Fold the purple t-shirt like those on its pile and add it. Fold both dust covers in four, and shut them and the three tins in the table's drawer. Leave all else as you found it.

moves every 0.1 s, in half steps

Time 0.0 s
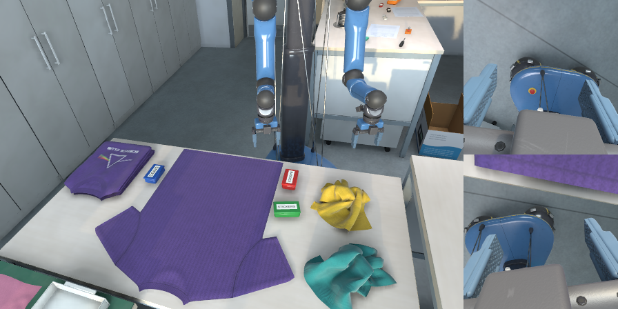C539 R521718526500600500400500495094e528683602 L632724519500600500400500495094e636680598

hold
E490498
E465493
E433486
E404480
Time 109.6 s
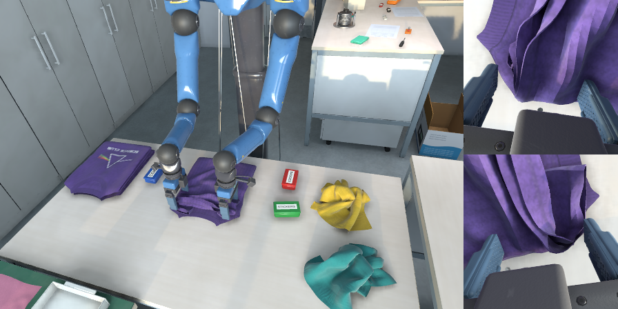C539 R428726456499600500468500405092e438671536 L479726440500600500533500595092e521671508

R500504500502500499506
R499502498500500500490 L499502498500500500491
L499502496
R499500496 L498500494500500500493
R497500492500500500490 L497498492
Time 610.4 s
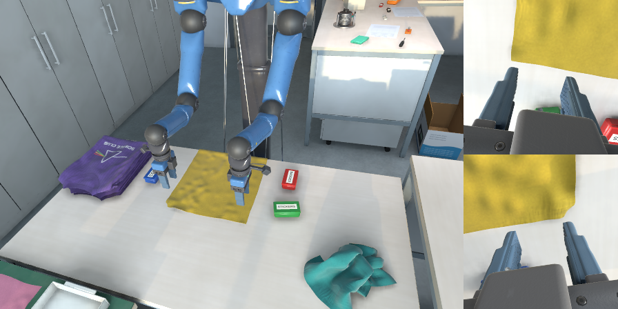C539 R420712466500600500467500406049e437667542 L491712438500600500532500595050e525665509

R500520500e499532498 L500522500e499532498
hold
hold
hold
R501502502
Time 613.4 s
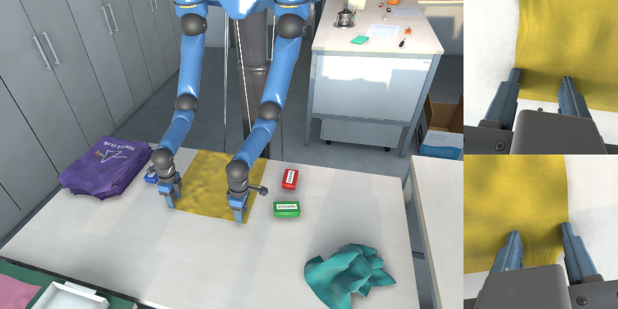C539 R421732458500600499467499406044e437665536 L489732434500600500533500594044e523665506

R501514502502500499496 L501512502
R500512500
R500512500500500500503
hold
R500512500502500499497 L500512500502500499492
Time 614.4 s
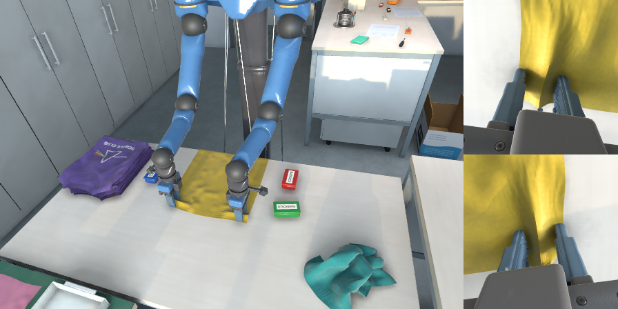C539 R422732458500600499467499406033e437665536 L488732434500600500533500594034e523665506

R498512501502500499495 L501512502502500499493
hold
R500512500500500500495 L501512502503500501496
hold
R501512502502500499494 L501512502502500499494
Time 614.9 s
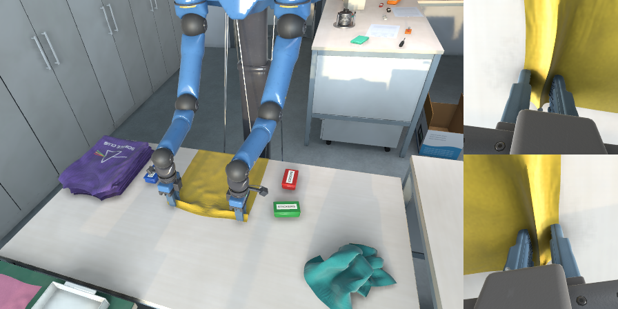C539 R422732458500600499467499406018e437665536 L488732434500600500533500594019e523665505

hold
R498514501502500499495 L501512502502500499495
hold
R501512502500500500493 L501514502502500499493
R501512502500500500493 L501514502502500499493
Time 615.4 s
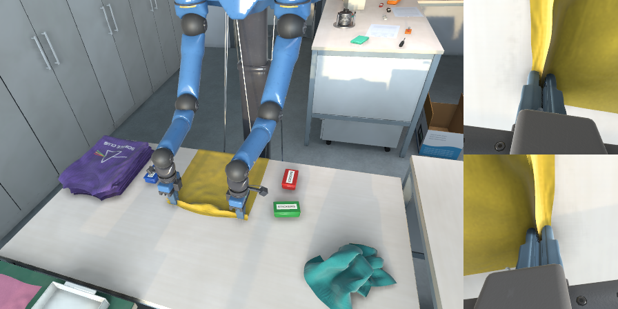C539 R422732458500600499467499406004e437665536 L488732434500600500533500594006e523665505

hold
hold
R500514500
hold
L501512502
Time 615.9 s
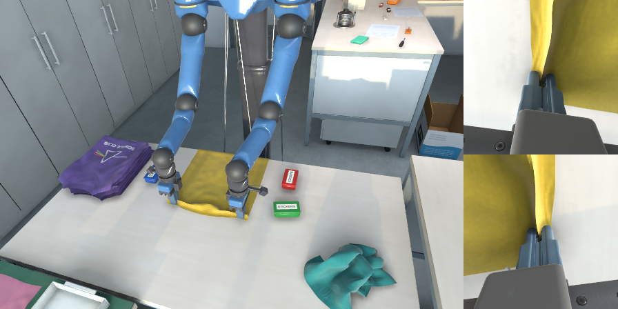C539 R422732458499600499467499406004e437665536 L488732434500600500533500594005e523665505

hold
L501514502
R498512501
hold
R500514500
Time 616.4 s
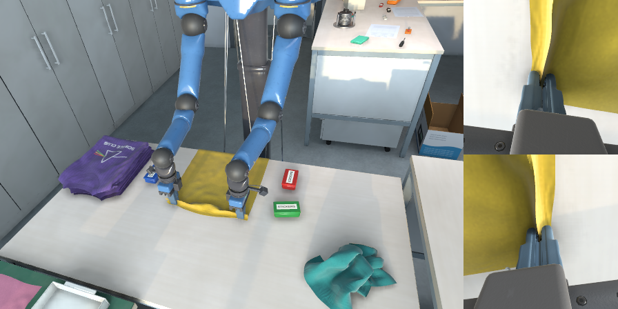C539 R422732458500600499467499406004e437665536 L488732434500600500533500594005e523665506

hold
hold
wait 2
R498512501
L501512502
R500514500
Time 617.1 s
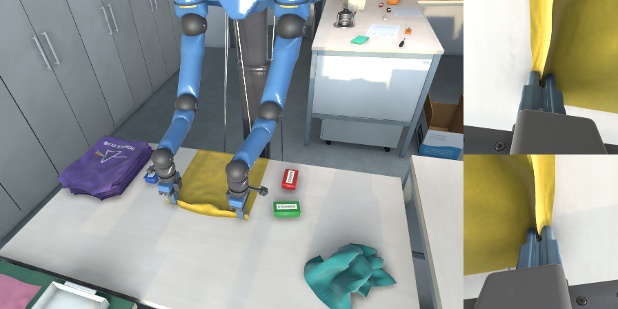C539 R422732458500600499467499406004e437665536 L488732434500600500533500594005e523665506

hold
L503514501
hold
R498512501
hold
R500514500
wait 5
R498512501
hold
R500514500
L501512502
hold
L500514500
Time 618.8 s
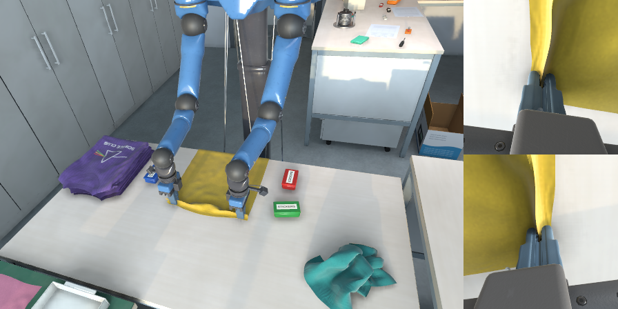C539 R422732458500600499467499406004e437665536 L488732434500600500533500594005e523665506

hold
R500512500
hold
R500514500
L503512501
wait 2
L500514500
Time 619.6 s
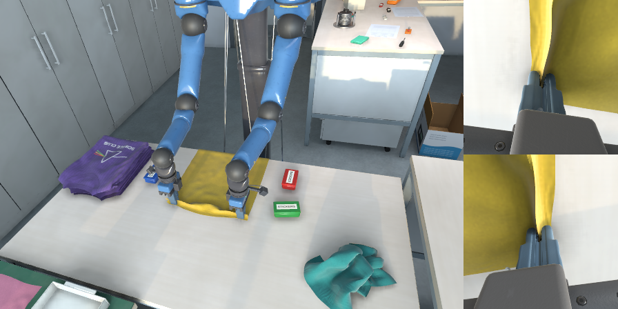C539 R422732458500600499467499406004e437665536 L489732434500600500533500594005e523665506

hold
hold
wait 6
L501512502
hold
hold
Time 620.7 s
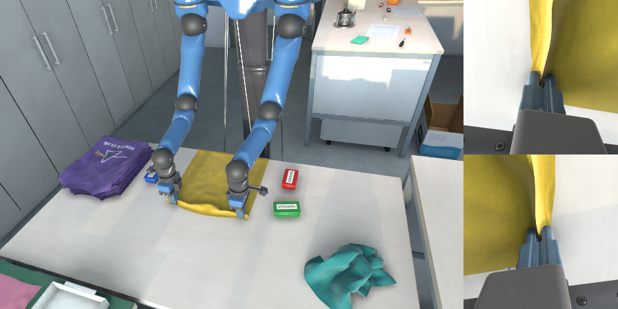C539 R422732458500600499467499406004e437665536 L488732434500600500533500594005e523665506

L500514500
hold
R500512500
hold
R500514500
L503512501
hold
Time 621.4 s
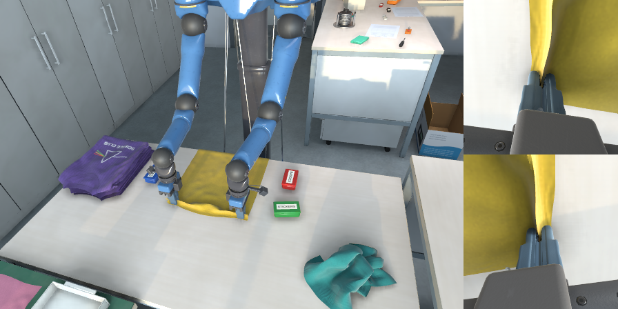C539 R422732458500600499467499406004e437665536 L489732434500600500533500594005e523665506

hold
L500514500
hold
hold
R498504494498500501500 L499504496498500501500
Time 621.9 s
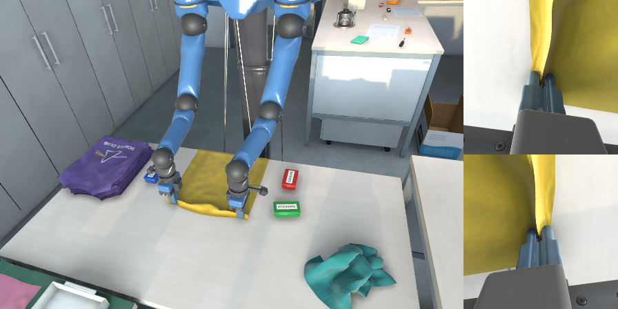C539 R422732458499600499467499406004e437665536 L488732434500600500533500594005e523665505

R496494489496500501500 L497496492494500502500
R494488483492500503495 L495490487491500503495
R493482481489500504500 L495484485489500504500
R492482484487500505500 L493482486487500505500
R493484481487500505500 L492486484487500505500
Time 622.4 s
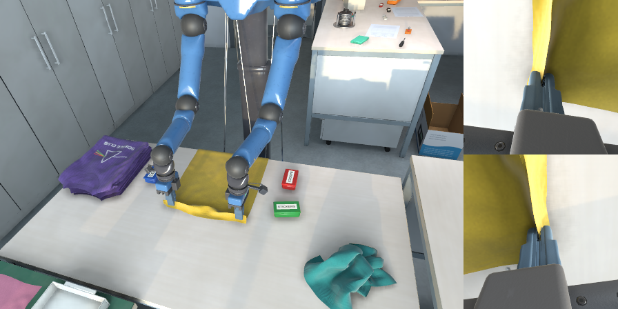C539 R420729453496599490467489406002e437667537 L487729430496599490533511594002e524668508

R493488479487500505500 L493488479485500505500
R491490475485500505500 L493490473485500505500
R491494475483500506500 L493492473485500505500
R491494474483500506500 L490492472483500506500
R491492474483500506500 L490492472483500506500
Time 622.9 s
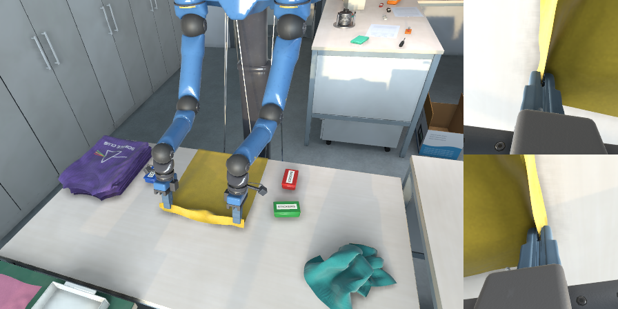C539 R418727447492597477468476408002e438668539 L485726424492597477532524592002e525669509

R489490470483500506500 L489490470483500506500
R489492468485500505500 L489492468483500506500
R488492464485500505500 L488494464483500506500
R488492464485500505500 L487494462485500505500
R488492464485500505500 L488492464487500505500
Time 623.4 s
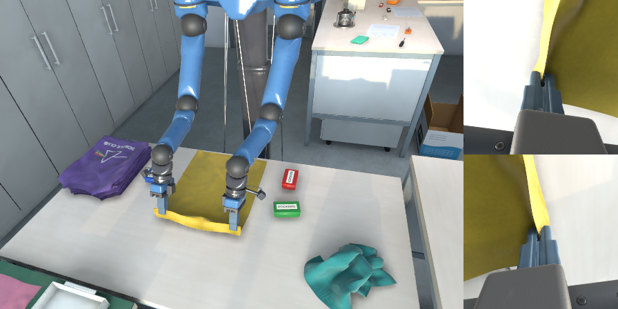C539 R414724437487591462470460414002e437667538 L481724413487591462530541586002e524668508

R488494466487500505500 L488492466487500505500
R489494468489500504500 L489496468487500505500
R490496472491500503500 L490496472489500504500
R490498478492500503500 L491496475492500503500
R494498487494500502500 L495498487496500501500
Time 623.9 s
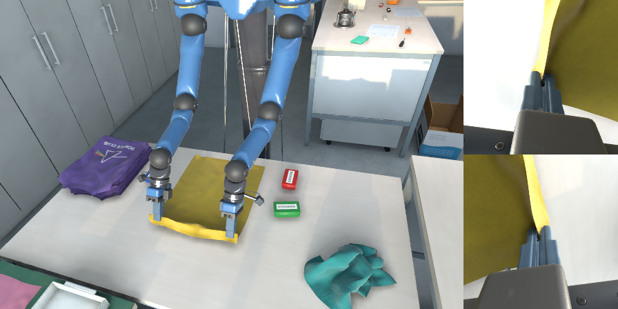C539 R411723429484587454471451418002e436663534 L478723405484587453529549582002e523664505

hold
hold
hold
hold
hold
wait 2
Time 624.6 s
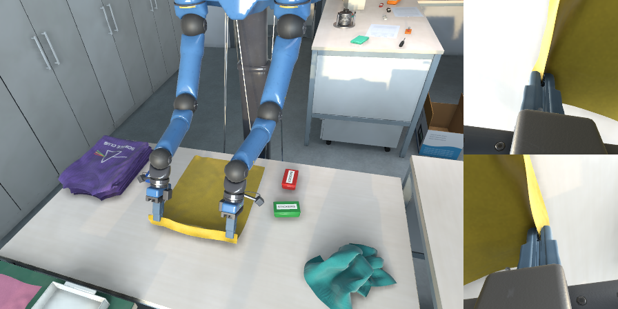C539 R411723429484587453471451418002e436663534 L478723405484587453529550582002e523664505

R501490504 L501490504
R503480509 L503480509
R505474513502500499500 L504474511502500499500
R505472513 L505474513
R505472515502500499500 L503472516502500499500
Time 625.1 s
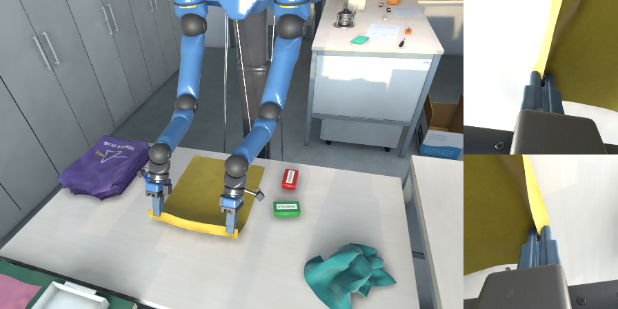C539 R412718431484587454471451417002e437666536 L479718408484587454529549582002e523666507

R506474517 L504472518
R507472519502500499500 L507472519502498499500
R508470523 L508470523
R509468525502500499500 L509468525502500499500
R510468528 L510470528
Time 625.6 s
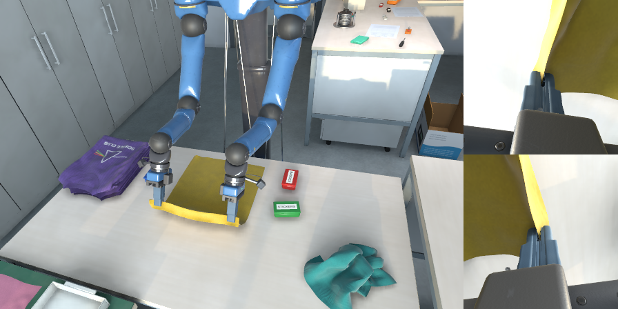C539 R414711436484588455471453417002e438670541 L481711413485588455529548583002e525670511

R511468532 L509468533502500499500
R512470534 L511470537
R513472538502500499500 L513472538
R512476540 L514476540502500499500
R513482542 L514482542
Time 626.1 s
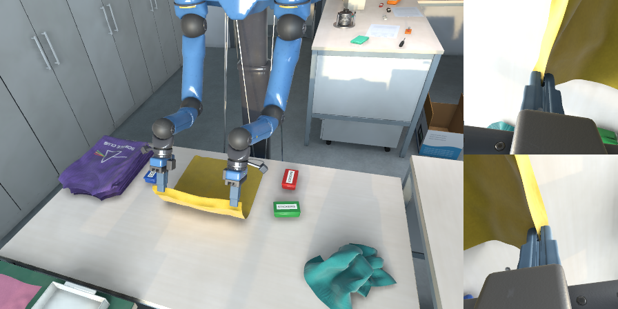C539 R417702447485589456471454416002e440675547 L484702424485589456529546584002e527675517

R516488545 L515488543
R516490547 L516490547
R515492550 L515490550
R516494552 L516494552498500501500
R516494552498500501500 L516494552
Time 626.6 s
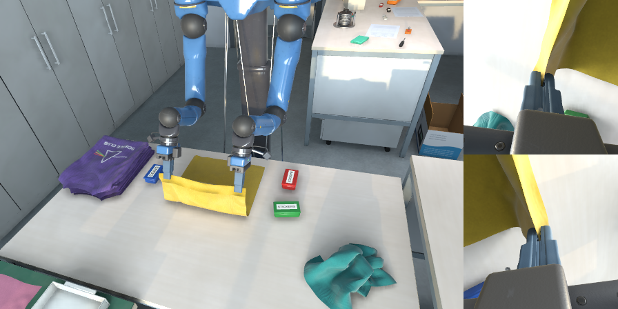C539 R422699460485589456471454416002e442682557 L489699437485588456529547584002e531682526

R516496552 L518496553
R518498551 L518498553
R518500551498500501500 L516500552496500501500
R518504551496500501500 L515502550494500502500
R516508552494500502500 L517508549496500501500
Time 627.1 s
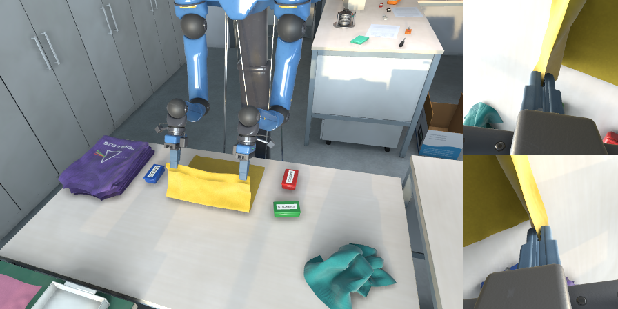C539 R426699475484587454471452417002e445688570 L493699451484587454528549582002e537688539

R516512552494500502500 L515512550496500501500
R515514550494500502500 L515514550494500502500
R515516548494500502500 L516516547494500502500
R516518545494500502500 L516518545494500502500
R514520542494500502500 L513520544494500502500
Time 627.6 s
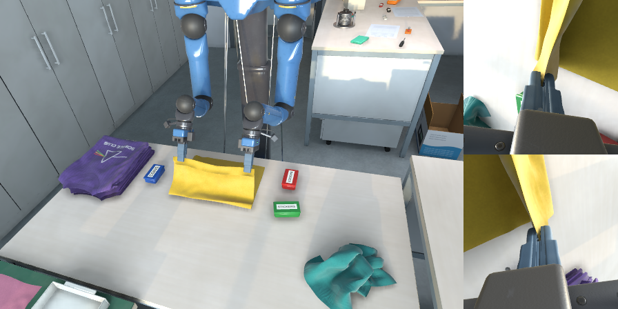C539 R431703489482584449472447420002e448692588 L498703465483585449528553580002e545692554

R514520540494500502500 L513522542494500502500
R514522540494500502500 L513522538494500502500
R511524537494500502500 L512524536495500504500
R510526535494500502500 L512526534495500504500
R511528532494500502500 L511528532492500503500
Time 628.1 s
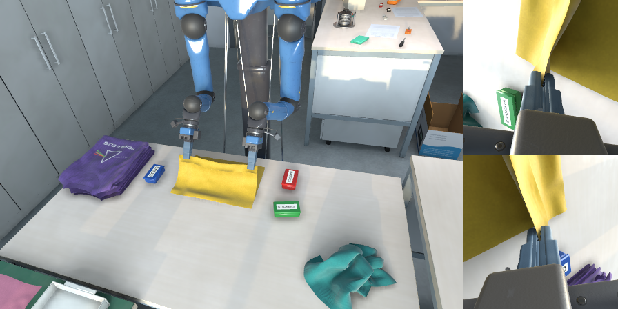C539 R434710499481581445473442423002e450692605 L501710476481581445526558577002e555692569

R511528530494500502500 L509528531492500503500
R510526528494500502500 L508526529494500502500
R509526525494500502500 L509526525496500501500
R508526523 L508526523496500501500
R507526521496500501500 L507524521496500501500
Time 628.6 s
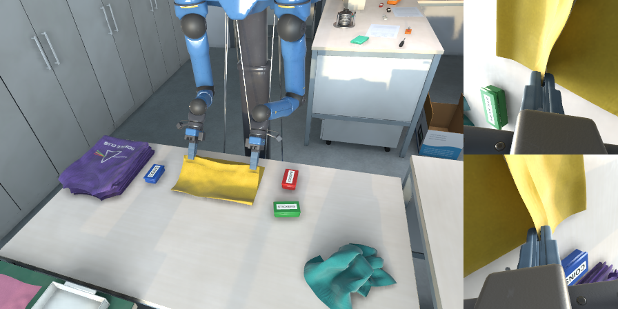C539 R437717507480578441474438426002e450690619 L504717483479578441525562574002e563690579

R507522519 L507522519
R506520517496500501500 L506522517498500501500
R505520515 L505520515498500501500
R505518513 L505516513498500501500
R503510508 L503510508498500501500
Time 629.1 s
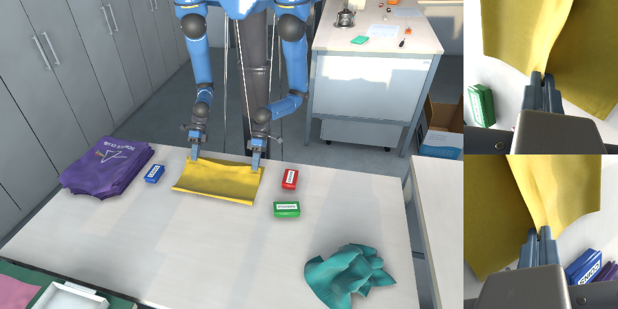C539 R438723511479577440475436427002e449689626 L505723488479577439525564573002e568689584

hold
hold
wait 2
R500500500
R500500500498500501500 L500500500
R501504504 L503504503
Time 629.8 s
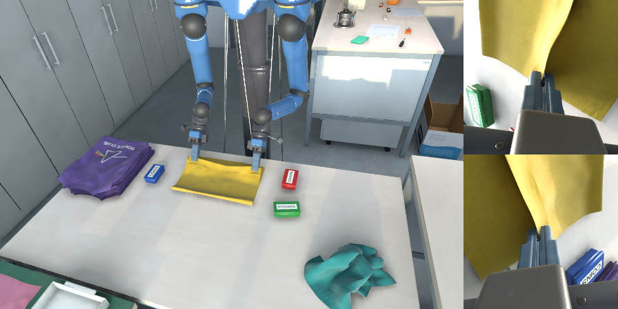C539 R438724511479577439475436428002e449688626 L505724488479576439525564572002e569688585

R503510509 L505510509
R505514515 L505514515
R506514517 L505514515
R505512515 L505512513499502498500
R502512512 L504512511
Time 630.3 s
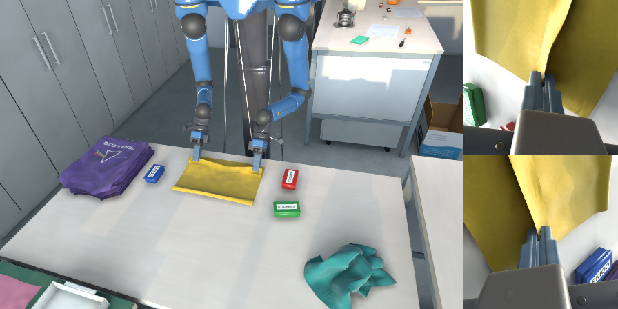C539 R440727515479576439475435428002e448687630 L507727491479577439525564572002e571687587

L503508508
R501502502
hold
hold
hold
R500500500500498500510 L500498500500500500510
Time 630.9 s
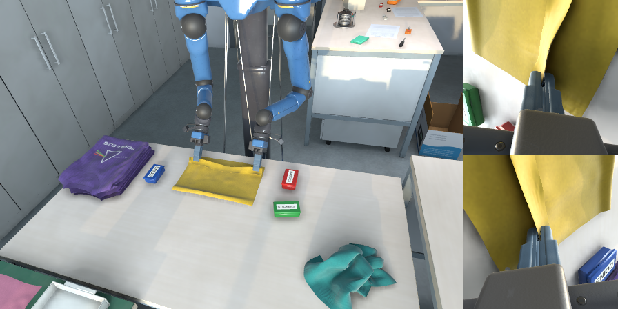C539 R440728516479576439475436428002e448687631 L507728492479577439526564572002e572687588

hold
hold
hold
hold
hold
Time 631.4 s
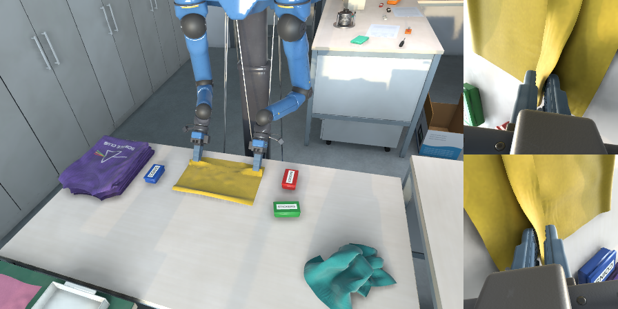C539 R440728516479576439475436428012e448687631 L507728492479577439526564572012e572687588

R499498498500500500512 L499500498500500500511
R498496494 L499496496
R497492492500500500512 L497492492500500500513
R497490491 L496492489
R497490491500500500512 L496492489500500500512
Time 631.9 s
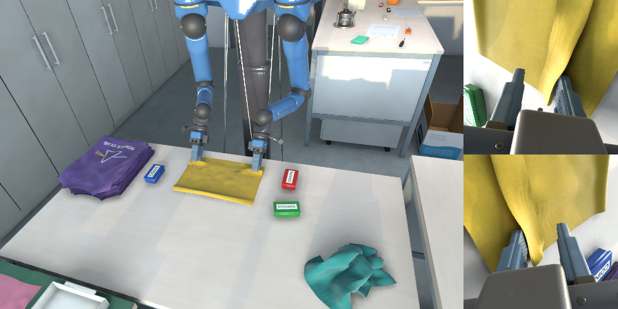C539 R439726514479576439475436428043e448687630 L506726490479577439526564572043e571687587

R497492491 L499492490
R497492491500500500512 L497490492500500500512
R497490491 L497490491
R497490491 L497490491
R497490491 L497490491
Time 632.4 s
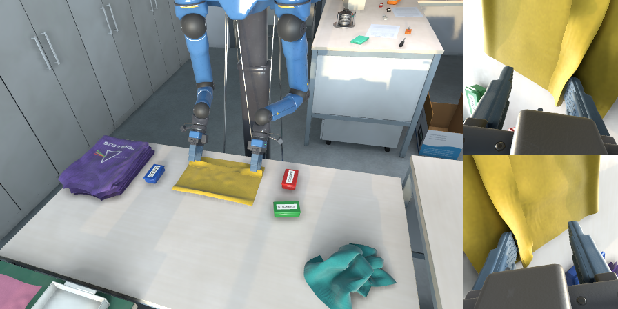C539 R438724511479577439475436428060e449688627 L505724488479577439526564572060e568688585

R497492491 L497492491
R498494494
L499498498
hold
hold
hold
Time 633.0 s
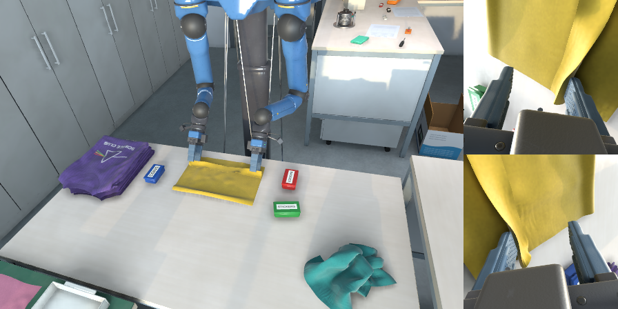C539 R438723510479576439475436428060e449689625 L505723487479577439526564572060e567689584

R503500501504500499503 L501500502506500498503
R503500503509502497506 L501500504509500497507
R501502504513502495500 L502500506513498495500
R501504504517500494511 L500502506517498494511
R502502506519500493500 L500502506519500493500
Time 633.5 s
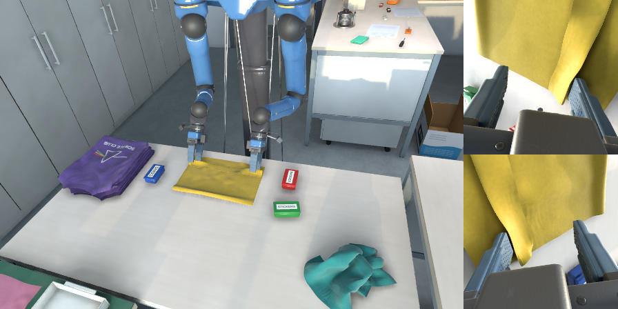C539 R438723511481583447473444422071e450690621 L505723488482583447527556578071e564690581

R503502508521500493505 L503502508521500493505
R503504508523500492500 L503504508523500492500
R503506508525500491505 L503506509523500492505
R503506508525500491500 L503506509525500491500
R503506509523502492504 L503506509525500491504
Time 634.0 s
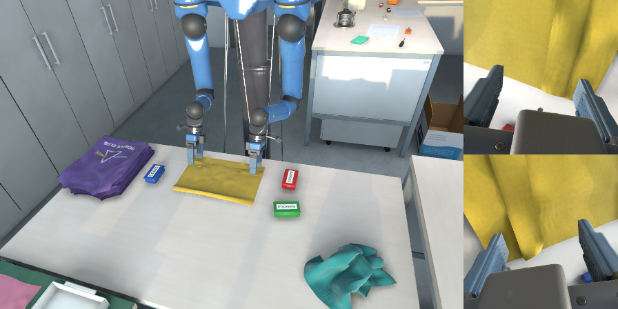C539 R439725513489594468469466411085e450692610 L506725490489594468531533589085e557692573

R503508509523500492500 L503506508523500492500
R503506509525500491500 L503506509523500492500
R503506509523500492500 L503508509523500492500
R503508509521500493504 L503508509521500493504
R503508509519500493500 L503508509519500493500
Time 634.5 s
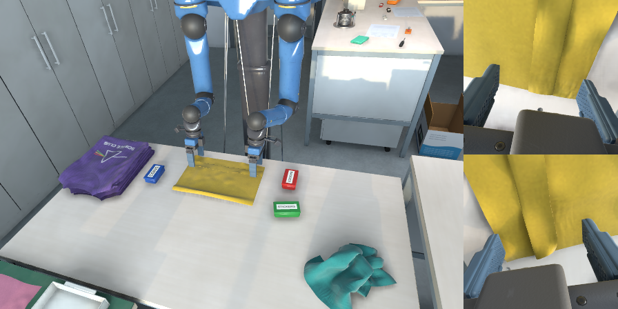C539 R440727516496599489467488406089e450692600 L507727493496599489533512594089e551692564

R503506509517500494500 L503506508517500494500
R503506508515500495500 L503506508515500495500
R502506506513500495500 L502504506513500495500
L501502504
hold
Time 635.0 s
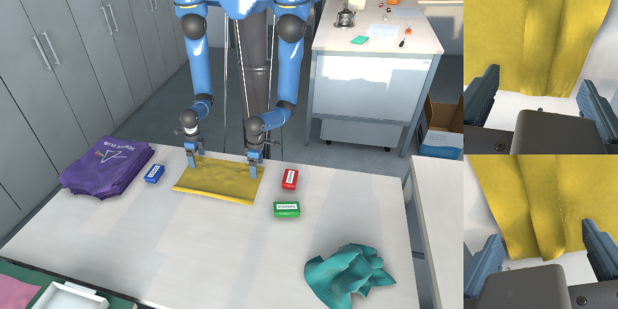C539 R441729518500600500467499406089e449692594 L508728494500600500533500594089e548692559

hold
hold
R492504507 L506504500
R485508512 L513510502
R483508512 L514510504
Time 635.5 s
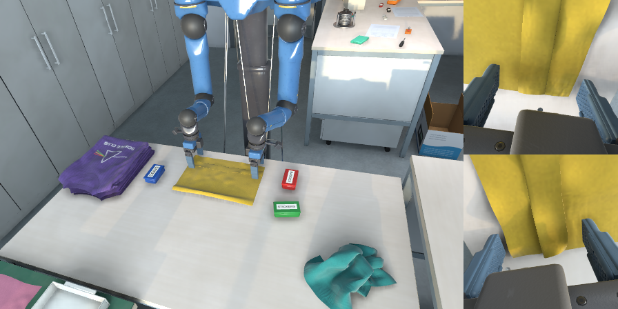C539 R438730519500600499467499406089e449692596 L509730495500600500533500594089e549692560

R488506513502500499500 L511506502
R491504511 L510504503
R495504510 L510504503
R499502509 L508502504
R498500507 L504502505
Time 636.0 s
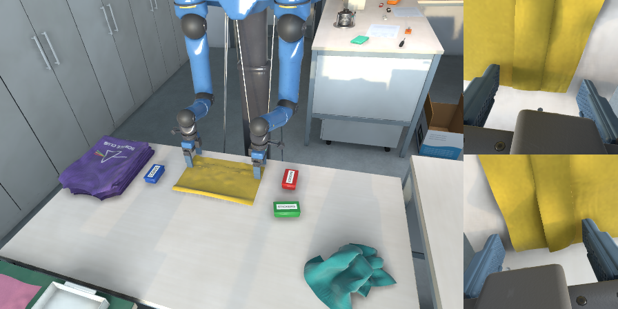C539 R437731522500600500467500406089e449692598 L512731495500600500533500594089e550692563

R498500507 L505500507
R501502508 L505500509
R502500512 L506500511
R503500514 L505500513
R505500513 L505500513
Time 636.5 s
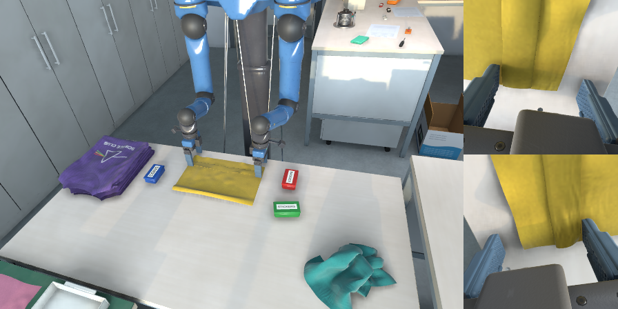C539 R437731525500600500467500406089e450692601 L513731498500600500533500594089e552692565

R506498511 L504500511
R506498511 L504500511
R503500509 L503498509
R503498508 L503496508
R503496508 L503496508
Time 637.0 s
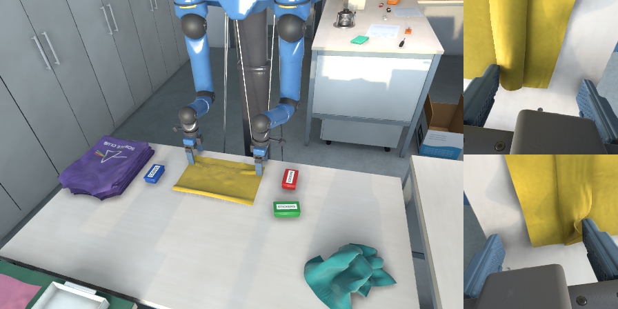C539 R438730527500600500467500406089e450692604 L514731501500600500533500594089e553692568

R503494508 L503496508
R502494506 L502494506
R502494506 L502494506
R503494508 L503492508
R503492509 L503492509
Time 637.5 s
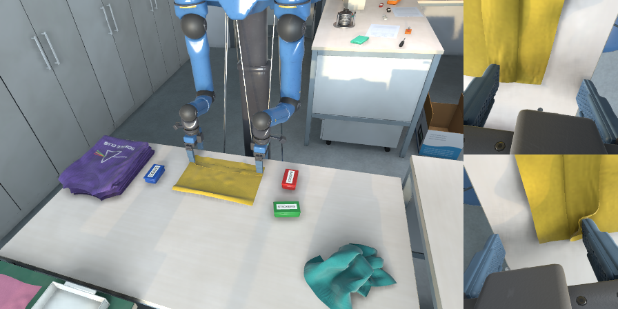C539 R439729529500600500467500406089e450692605 L515729503500600500533500594089e554692569

R503492509 L503494509
R503494509 L503494509
R503496509 L503494509
R504496511 L504496511
R505496513 L505498513
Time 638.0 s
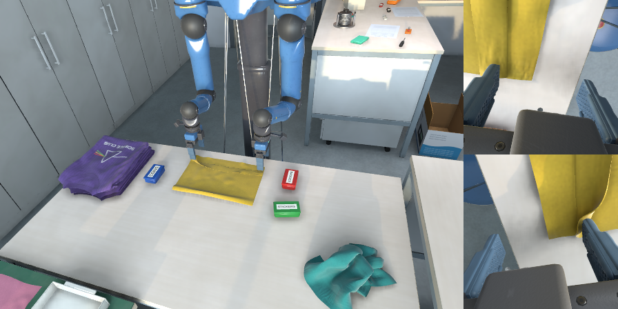C539 R440727532500600500467500406089e451692608 L516728506500600500533500594089e556692571

R505498513 L503498514
R505500513 L503498514
R505502513 L505502513
R505504515 L506504513
R505506515 L505506515
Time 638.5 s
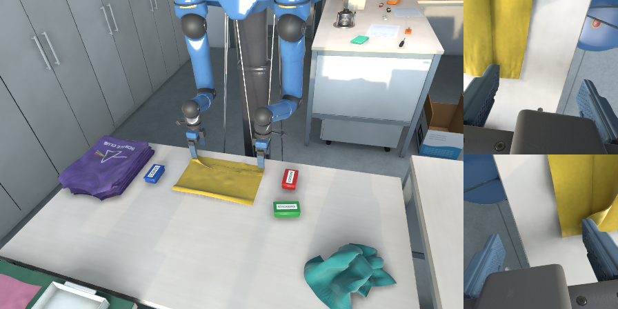C539 R441728536500600500467500406089e451692612 L517728510500600500533500594089e558692574

R505506513 L505506515
R503504509 L503504509
hold
hold
hold
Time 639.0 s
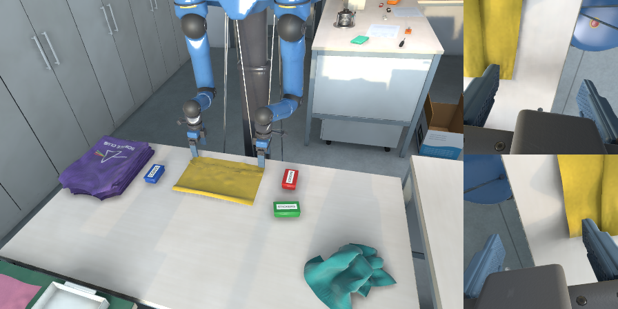C539 R442729538500600500467500406089e451691614 L517729511500600500533500594089e559691576

L500500500
hold
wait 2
R484496497500500500497 L499498498
R467492497500500500494 L499494498496500501497
R463492496 L501492497
